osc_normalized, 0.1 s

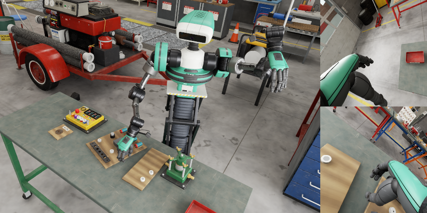R 514 -350 75, 0 -1 -100, 82 -57 0, 38, tips 15 20 124, 23 73 125, 7 73 125, -10 40 66, -22 39 60. L 537 288 643, 0 0 -100, -99 -12 0, 96, tips 15 12 123, 21 -106 124, 4 -106 125, -13 -107 122, -28 -104 102. Base. Camera 1498 -176 1103, -83 0 -55, -5 100 7

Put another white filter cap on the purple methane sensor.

[0.094, 0.109, -0.022, 0.012, 0.001, -0.015, 0.20, 0.000, 0.000, 0.000, 0.000, 0.000, 0.000, 0.000, 0.000, 0.000, 0.000, 0.000, 0.000, 0.000, 0.000, 0.000, 0.000, 0.000, 0.000, 0.000, 0.000, 0.000, -1.00, 0.000, 0.000, 0.000, 0.000, 0.000, 0.000, 0.000, 0.000, 0.000, 0.000, 0.000, 0.000, 0.000, 0.000, 0.000, 0.000, 0.000, 0.000]
